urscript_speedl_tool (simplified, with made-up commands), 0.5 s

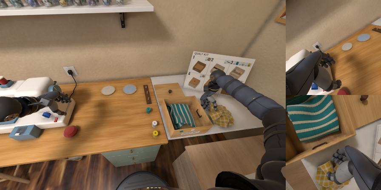R 443 576 402, 44 67 -60, -40 74 54, 36, tips 15 21 124, 21 72 125, 4 73 125, -12 74 122, -28 75 109. L -380 430 311, 12 98 16, 13 14 -98, 55, tips 15 -12 124, 21 -81 125, 4 -82 125, -13 -82 122, -28 -84 110. Base. Head -8 48. Camera 657, 0 74 67, 100 0 0

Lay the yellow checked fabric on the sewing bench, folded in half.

right: speedl(in_tool([-0.016, 0.011, 0.059, -0.47, 0.28, 0.33]), a=5)
right: rq_move(138)
right: set_thumb([0.000, -0.008, 0.000])
right: set_index([0.000, 0.008, 0.000])
right: set_middle([0.000, 0.005, 0.000])
right: set_ring([0.000, 0.006, 0.000])
right: set_little([0.000, 0.004, 0.000])
left: speedl(in_tool([0.000, 0.000, 0.000, 0.00, 0.00, 0.00]), a=5)
left: rq_move(109)
left: set_thumb([0.000, 0.000, 0.000])
left: set_index([0.000, 0.000, 0.000])
left: set_middle([0.000, 0.000, 0.000])
left: set_ring([0.000, 0.000, 0.000])
left: set_little([0.000, 0.000, 0.000])
set_base([0.000, 0.000, 0.000])
set_head([0.00, 0.00])
